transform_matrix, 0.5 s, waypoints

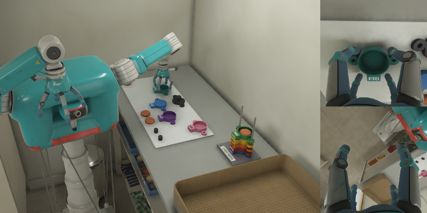R 345 -78 1313, 0 0 -100, 0 100 0, 126, tips 0 -73 123, 72 0 123, 0 72 123, -72 0 123. L -290 650 900, 0 0 -100, 79 61 0, 85, tips 0 49 123, 49 0 123, 0 -49 123, -49 0 123. Base. Camera 1330 -237 1925, -74 40 -54, 47 88 0
right matrix: -1.000 0.000 -0.001 0.345 0.000 1.000 0.000 -0.078 0.001 0.000 -1.000 1.313; gripper: 0.126; thumb: 0.000 -0.073 0.123; index: 0.072 0.000 0.123; middle: 0.000 0.072 0.123; ring: -0.072 0.000 0.123
left matrix: -0.613 0.790 0.002 -0.290 0.790 0.613 -0.003 0.650 -0.004 -0.001 -1.000 0.900; gripper: 0.085; thumb: 0.000 0.049 0.123; index: 0.049 0.000 0.123; middle: 0.000 -0.049 0.123; ring: -0.049 0.000 0.123
base: 0.000 0.000 0.000

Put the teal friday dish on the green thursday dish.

right matrix: -1.000 0.001 -0.002 0.345 0.001 1.000 0.000 -0.078 0.002 0.000 -1.000 1.313
left matrix: -0.614 0.790 0.000 -0.289 0.790 0.614 -0.002 0.651 -0.001 -0.002 -1.000 0.886; gripper: 0.079; thumb: 0.000 0.044 0.123; index: 0.045 0.000 0.123; middle: 0.000 -0.045 0.123; ring: -0.045 0.000 0.123
